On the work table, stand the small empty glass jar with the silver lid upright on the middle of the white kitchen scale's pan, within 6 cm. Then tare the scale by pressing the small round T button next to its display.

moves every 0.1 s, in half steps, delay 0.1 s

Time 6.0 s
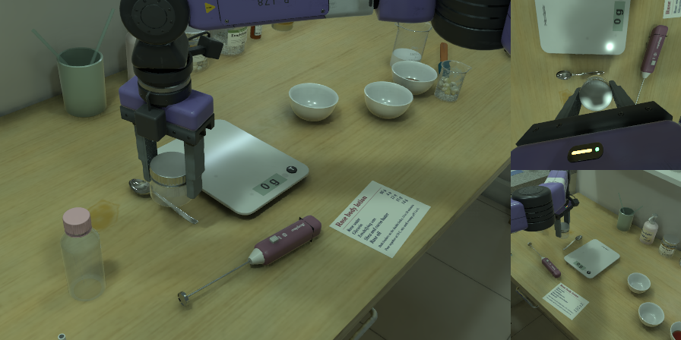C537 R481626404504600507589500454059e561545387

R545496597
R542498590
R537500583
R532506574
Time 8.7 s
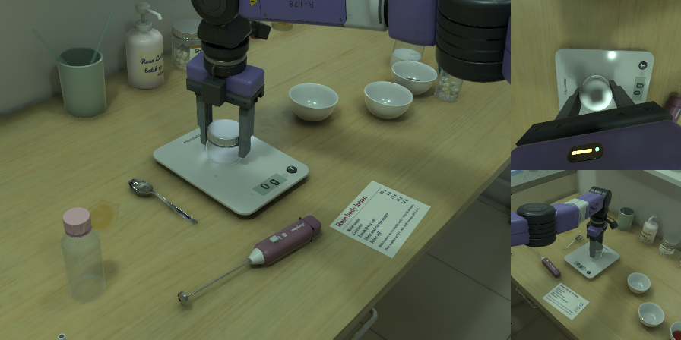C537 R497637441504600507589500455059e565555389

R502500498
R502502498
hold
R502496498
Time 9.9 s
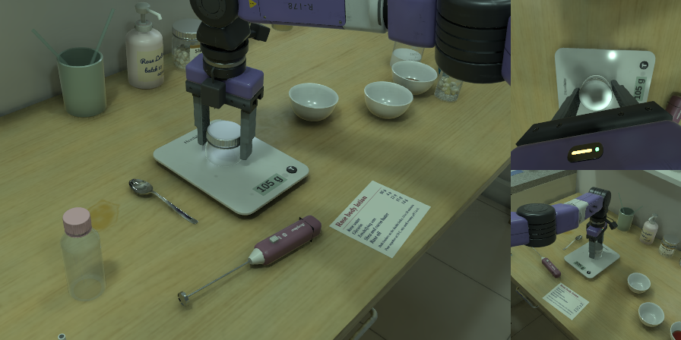C537 R497637441504600508589500455078e565555389

hold
hold
hold
R502478498
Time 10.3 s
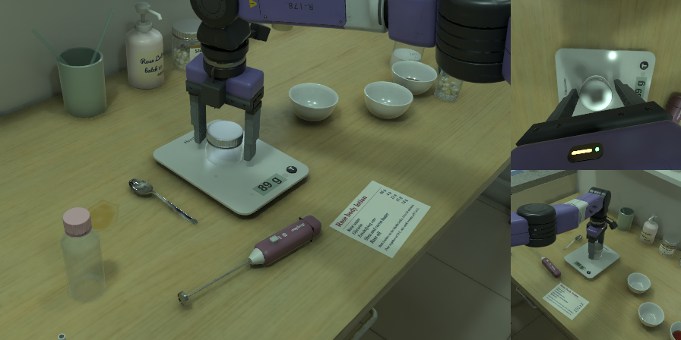C537 R497637441504600508589500455081e565555389

R502456498
R504436499
R513428496498500502500
R544440489496500501500
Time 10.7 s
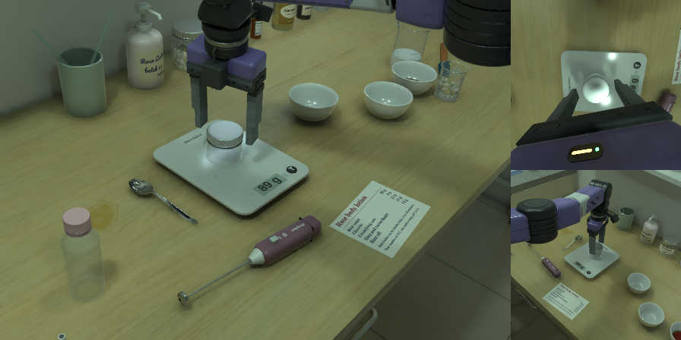C537 R497627441504600508589501455081e567551390

R578464481494500501500
R591484475493500503500
R589498474491500505500
R573518478491500503500
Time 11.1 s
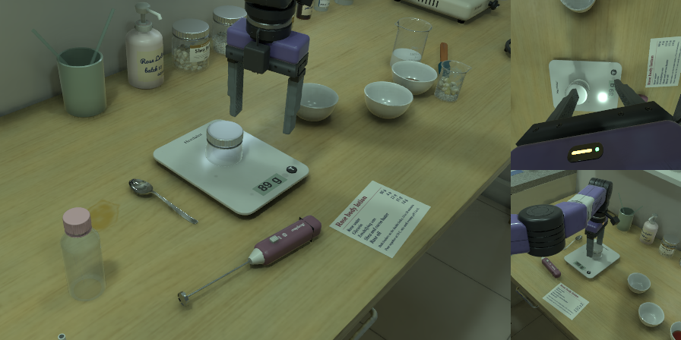C537 R513621436502600505589501455081e586543396

R553538484494500501500
R532548489494500501500
R519546493
R511540494
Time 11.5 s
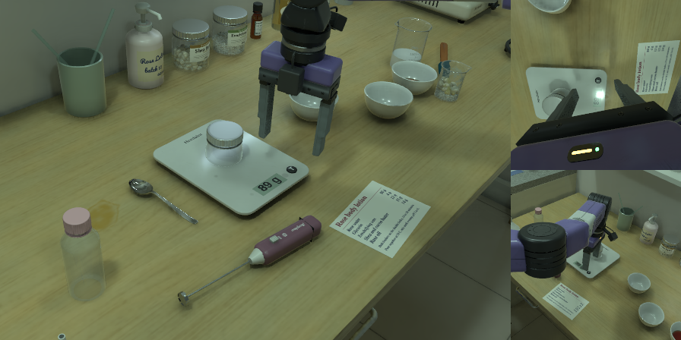C537 R524630434500600500589500455081e600546399

R509528495
R506514499
R502502500
hold
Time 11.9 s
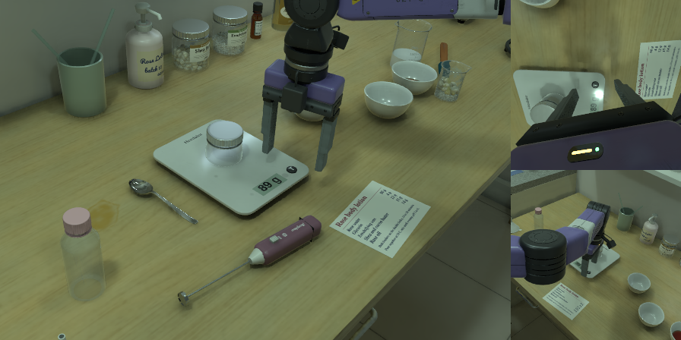C537 R525635433500600500589500455081e601550399

hold
R500500500500500502460
R500504500500500502460
R500506500500502500460
R500508500500500500460
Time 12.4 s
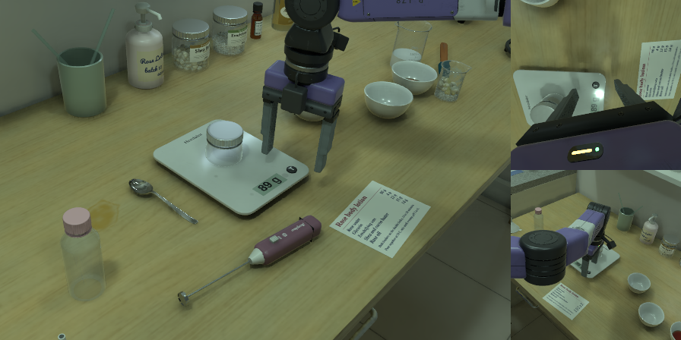C537 R525636433499600500589500455080e601550399

R500508498500500500460
R500508498500500500460
R500508500
R500508500
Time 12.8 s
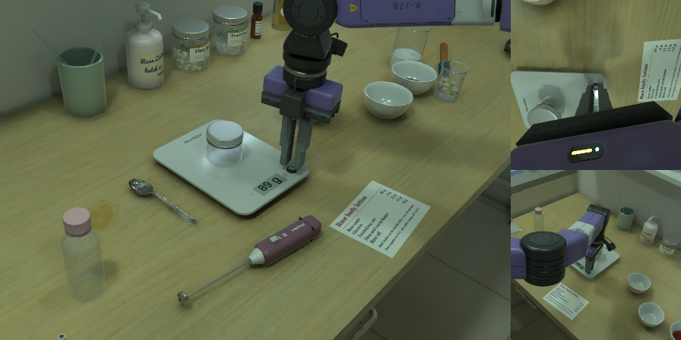C537 R525638433500600500589500455001e601552399

R500506498
R500504498
R500504500
R500504500
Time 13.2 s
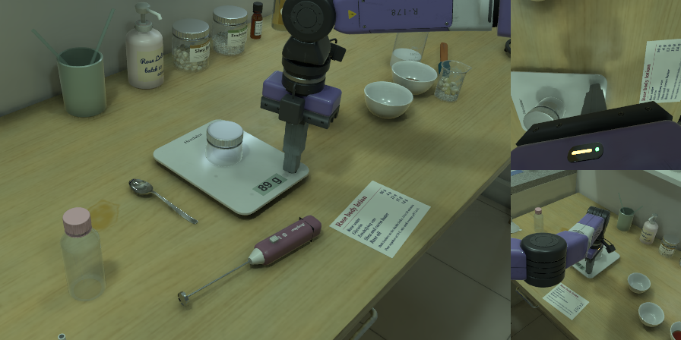C537 R525641433500600500589500455000e600553399

R502504498
R502504498
R500498498
hold
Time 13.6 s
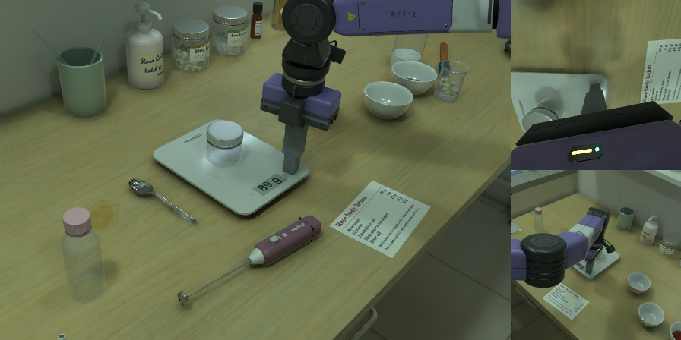C537 R524641434500600500589500455000e600553399

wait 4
R502480498
R502466498
R502472500
hold
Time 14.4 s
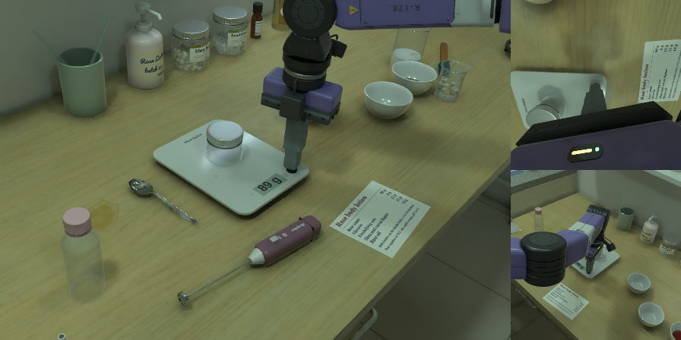C537 R525638433500600500589500455000e601551399

hold
hold
hold
R500476498500500500540
R503452496500500500540
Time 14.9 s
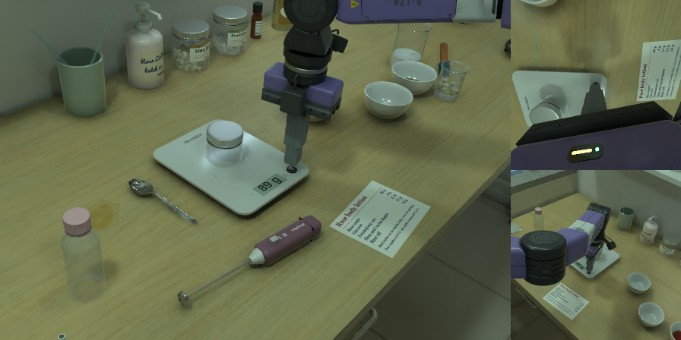C537 R525637434500600500589500455000e601551399

R505434495500500500540
R508428491500500500540
R509430485500500500540
R511436484500500500540
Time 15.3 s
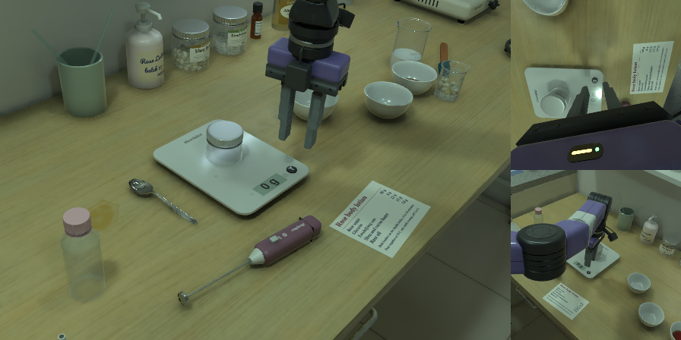C537 R525624432499600500589500455040e603543399

R511442484500500500540
R511450484500500500530
R509460483
R509468485
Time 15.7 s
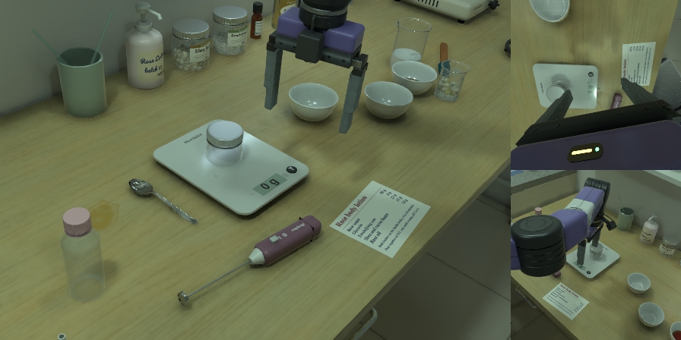C537 R527612429499600500589501455110e607536398

R508482491
R503492496
hold
hold
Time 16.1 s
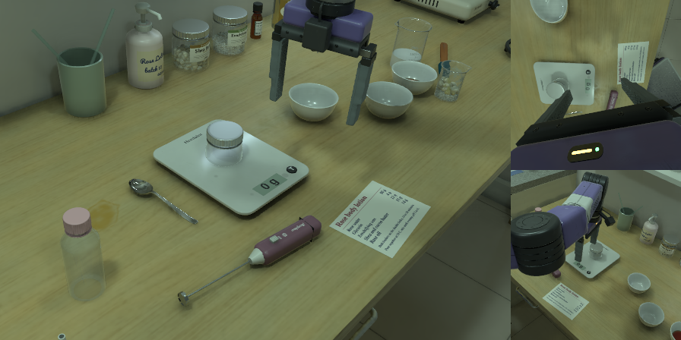C537 R529608427499600500589501455110e609533398

hold
hold
hold
hold
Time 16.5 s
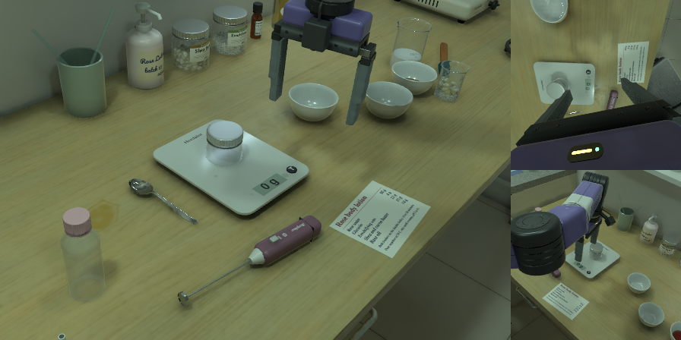C537 R529608427499600500589501455110e609533398

hold
hold
hold
hold
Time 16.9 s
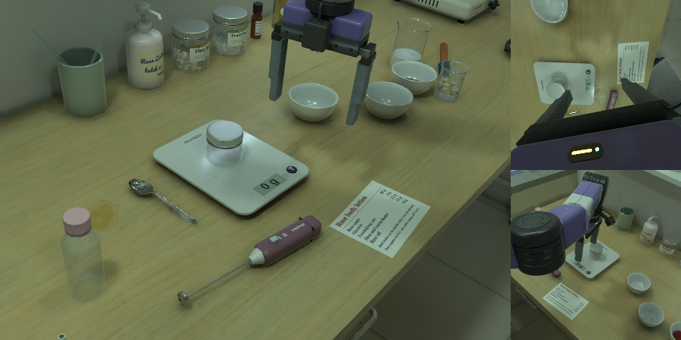C537 R529608427499600500589501455110e609534398

done
